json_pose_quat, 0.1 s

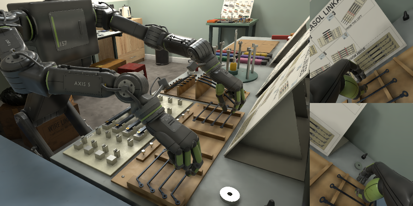R 731 -233 47, 8 1 -100, 100 1 8, 17, tips 15 31 125, 24 63 126, 6 62 126, -10 40 66, -22 39 60. L 729 104 47, 9 0 -100, -100 0 -9, 14, tips 15 -32 124, 24 -61 125, 6 -61 126, -10 -40 66, -21 -39 59. Base. Camera 934 -618 420, -52 74 -43, 83 56 -6
{"right": {"position": [0.731, -0.233, 0.047], "rotation": [0.026, 0.703, 0.710, 0.031], "gripper": 0.017, "thumb": [0.015, 0.031, 0.125], "index": [0.024, 0.063, 0.126], "middle": [0.006, 0.062, 0.126], "ring": [-0.010, 0.040, 0.066], "little": [-0.022, 0.039, 0.060]}, "left": {"position": [0.729, 0.104, 0.047], "rotation": [0.029, -0.708, 0.705, -0.032], "gripper": 0.014, "thumb": [0.015, -0.032, 0.124], "index": [0.024, -0.061, 0.125], "middle": [0.006, -0.061, 0.126], "ring": [-0.010, -0.040, 0.066], "little": [-0.021, -0.039, 0.059]}, "base": [0.000, 0.000, 0.000]}

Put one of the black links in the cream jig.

{"right": {"position": [0.733, -0.234, 0.045], "rotation": [0.028, 0.704, 0.709, 0.031], "ring": [-0.010, 0.040, 0.065], "little": [-0.021, 0.039, 0.060]}, "left": {"position": [0.729, 0.103, 0.047], "index": [0.024, -0.061, 0.126], "ring": [-0.010, -0.040, 0.067], "little": [-0.021, -0.039, 0.060]}}
